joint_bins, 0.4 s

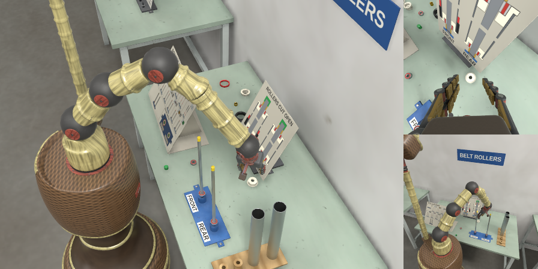R joints 2 38 8 98 40 39 -113, 662 91 126, 7 40 -92, 98 -19 0, 62. Torso joints 163. Base. Camera 691 -1049 1539, -13 67 -73, 99 16 -3

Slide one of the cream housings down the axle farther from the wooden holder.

120 142 136 118 142 116 119 120 128 128 128 128
